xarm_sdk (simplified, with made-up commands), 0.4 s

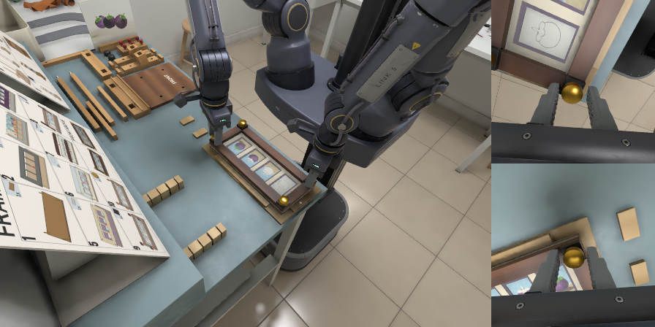R 391 -117 60, 0 0 -100, -29 -96 0, 33. L 284 159 60, 0 -1 -100, -95 -30 0, 34. Base. Camera 742 344 634, -47 -44 -77, -74 67 7
right.set_servo_cartesian([391.4, -117.4, 60.3, -179.8, 0.0, -16.8])
right.set_gripper_position(257)
left.set_servo_cartesian([283.8, 159.3, 59.9, 179.8, -0.5, -72.7])
left.set_gripper_position(261)
base.move(0.0, 0.0, 0.0)

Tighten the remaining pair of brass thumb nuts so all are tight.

right.set_servo_cartesian([391.0, -117.7, 60.6, -179.7, -0.3, 15.8])
right.set_gripper_position(102)
left.set_servo_cartesian([284.4, 158.2, 59.9, 179.7, -0.4, -40.3])
left.set_gripper_position(78)
base.move(0.2, 0.0, 0.0)
